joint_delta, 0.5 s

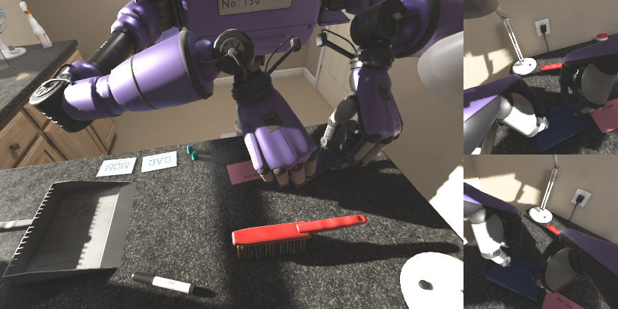R joints 81 30 -72 115 60 -80 78, 679 1 949, -19 29 -94, 97 19 -14, 8, tips 26 57 217, 29 107 220, 10 76 130, -17 71 115, -37 68 105. L joints 85 40 -76 126 57 -87 102, 662 105 949, -8 -34 -94, -97 -19 15, 3, tips 26 -60 217, 28 -103 219, 11 -76 130, -17 -70 115, -37 -68 104. Torso joints 395. Camera 1068 -201 1423, -71 5 -70, 14 99 -7

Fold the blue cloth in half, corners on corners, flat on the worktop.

R501499492486505511493500t500500501i500500500m499500500r500499499l500500500 L493501501484510511488501t500500500i500500500m500500500r500501500l500500500 T499
